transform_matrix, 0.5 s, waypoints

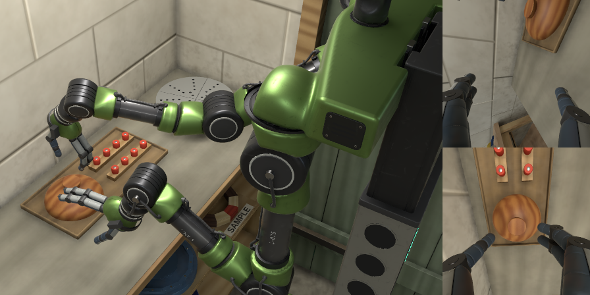R 697 144 153, 0 -1 -100, -100 -4 0, 70, tips 0 -44 146, 12 43 147, -12 43 147. L 510 307 180, 87 18 -46, -45 -9 -89, 126, tips 0 75 145, 12 -74 147, -12 -74 147. Base. Camera -177 935 1180, 35 -67 -65, -86 -50 4
right matrix: 0.036 -0.999 -0.004 0.697 -0.999 -0.036 -0.007 0.144 0.007 0.004 -1.000 0.153; gripper: 0.070; thumb: 0.000 -0.044 0.146; index: 0.012 0.043 0.147; middle: -0.012 0.043 0.147
left matrix: 0.200 -0.451 0.870 0.510 -0.980 -0.091 0.178 0.307 -0.001 -0.888 -0.461 0.180; gripper: 0.126; thumb: 0.000 0.075 0.145; index: 0.012 -0.074 0.147; middle: -0.012 -0.074 0.147
base: 0.000 0.000 0.000

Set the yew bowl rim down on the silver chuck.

right matrix: 0.263 -0.965 -0.005 0.698 -0.965 -0.263 0.003 0.157 -0.005 0.004 -1.000 0.113; index: 0.012 0.042 0.147; middle: -0.012 0.042 0.147
left matrix: 0.200 -0.452 0.869 0.510 -0.980 -0.092 0.178 0.307 -0.001 -0.887 -0.461 0.179
